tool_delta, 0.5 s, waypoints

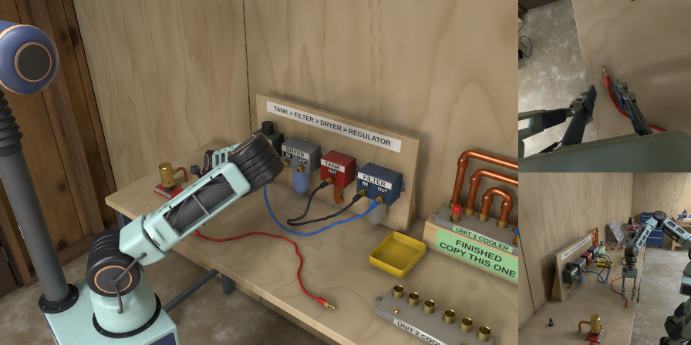R -232 932 1234, -32 91 24, 61 0 80, 41. Base. Camera 992, -2 52 85, 100 4 0

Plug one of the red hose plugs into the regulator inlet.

R502505524499501500489
